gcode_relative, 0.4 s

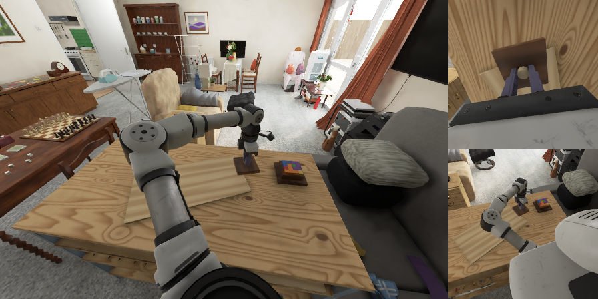R 760 -41 108, -1 1 -100, -97 -25 1, 23. Base. Camera 255 8 574, 77 8 -63, 10 -99 0

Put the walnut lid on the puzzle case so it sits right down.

G91 G1 X18.2 Y-114.7 Z-3.4 A0.4 B-0.1 C-8.0 S16.5
